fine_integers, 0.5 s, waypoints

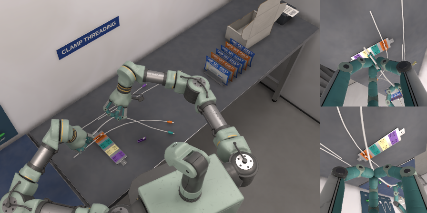R 553 61 152, -13 40 -91, -67 65 37, 2, tips 0 -8 133, 8 4 133, -8 4 133. L 486 219 152, 23 -32 -92, 92 38 10, 9, tips 0 15 147, 9 -7 145, -9 -7 145. Base. Camera -276 265 1368, 53 -27 -81, -44 -90 2
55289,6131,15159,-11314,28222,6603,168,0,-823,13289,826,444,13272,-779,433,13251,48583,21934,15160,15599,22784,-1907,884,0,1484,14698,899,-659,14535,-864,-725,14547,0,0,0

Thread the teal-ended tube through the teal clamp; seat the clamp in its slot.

55246,6181,12919,-11349,28283,6313,0,0,-778,13231,642,389,13135,-648,404,13181,49475,19617,13310,15749,22586,-1982,0,0,1041,14492,757,-300,14380,-701,-475,14445,-7,14,2
